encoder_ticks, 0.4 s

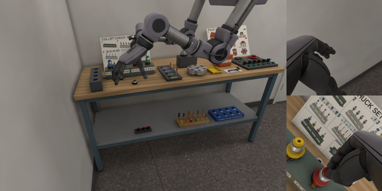R joints 10 7 89 -28 -87 73, 478 -417 985, 2 0 -100, 28 -96 0, 4, tips 16 35 124, 21 51 126, 5 57 125, -12 43 56, -28 40 51. L joints 20 -3 102 -3 -85 -1, 569 255 1085, 0 0 -100, -100 0 0, 96, tips 15 12 123, 26 -105 124, 5 -106 125, -16 -106 122, -40 -102 103. Torso joints 635. Base. Camera 612 882 1357, -12 -86 -49, -98 17 -5
2156,2129,3065,1728,1064,2874,4,16,35,124,21,51,126,5,57,125,-12,43,56,-28,40,51,2275,2016,3204,2017,1086,2041,96,15,12,123,26,-105,124,5,-106,125,-16,-106,122,-40,-102,103,635,0,0,2048

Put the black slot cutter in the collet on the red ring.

2162,2133,3098,1732,1029,2855,12,16,30,124,22,57,126,5,63,125,-12,43,56,-28,40,51,2276,2015,3204,2017,1086,2041,96,15,12,123,26,-105,124,5,-106,125,-16,-106,122,-40,-102,103,635,0,0,2048
